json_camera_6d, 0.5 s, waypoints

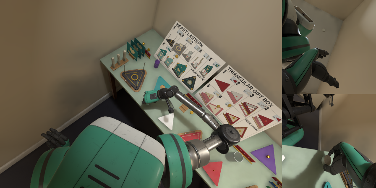R 44 51 963, -14 19 97, -98 13 -16, 20, tips 15 23 124, 15 71 125, 6 44 68, -10 40 60, -21 40 54. L -417 176 649, -66 -64 -39, -70 32 64, 96, tips 15 12 123, 21 -106 124, 4 -106 125, -13 -107 122, -28 -104 102. Base. Camera 945, 10 -38 -92
{"right": {"position": [0.044, 0.051, 0.963], "rotation": [0.161, 0.973, -0.164, -0.977, 0.134, -0.163], "gripper": 0.020, "thumb": [0.015, 0.023, 0.124], "index": [0.015, 0.071, 0.125], "middle": [0.006, 0.044, 0.068], "ring": [-0.010, 0.040, 0.060], "little": [-0.021, 0.040, 0.054]}, "left": {"position": [-0.417, 0.176, 0.649], "rotation": [0.285, -0.694, 0.661, -0.697, 0.323, 0.640], "gripper": 0.096, "thumb": [0.015, 0.012, 0.123], "index": [0.021, -0.106, 0.124], "middle": [0.004, -0.106, 0.125], "ring": [-0.013, -0.107, 0.122], "little": [-0.028, -0.104, 0.102]}, "base": [0.000, 0.000, 0.000]}

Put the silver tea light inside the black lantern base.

{"right": {"position": [0.045, 0.049, 0.960], "rotation": [0.161, 0.973, -0.166, -0.977, 0.134, -0.164], "gripper": 0.005, "thumb": [0.016, 0.031, 0.122], "index": [0.016, 0.063, 0.123], "middle": [0.006, 0.045, 0.062], "ring": [-0.010, 0.041, 0.057], "little": [-0.021, 0.041, 0.051]}, "left": {"position": [-0.417, 0.176, 0.649], "rotation": [0.285, -0.694, 0.661, -0.697, 0.323, 0.640], "gripper": 0.096, "thumb": [0.015, 0.012, 0.123], "index": [0.021, -0.106, 0.124], "middle": [0.004, -0.106, 0.125], "ring": [-0.013, -0.107, 0.122], "little": [-0.028, -0.104, 0.102]}, "base": [0.000, 0.000, 0.000]}
